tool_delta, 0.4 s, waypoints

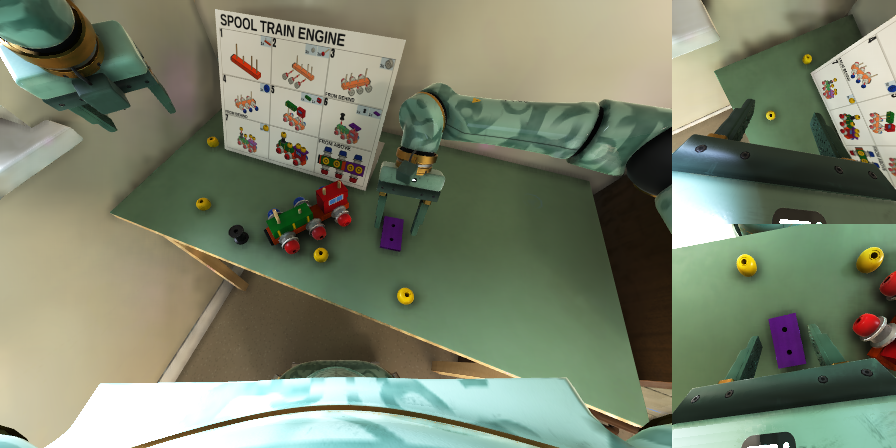R 126 405 237, -12 87 -49, -97 0 24, 65. L -309 212 327, -26 86 43, 85 -1 52, 78. Base. Camera 447, 0 86 51, 100 0 0

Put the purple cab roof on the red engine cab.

R486501522500499499500 L500500500500500500500 B500500500
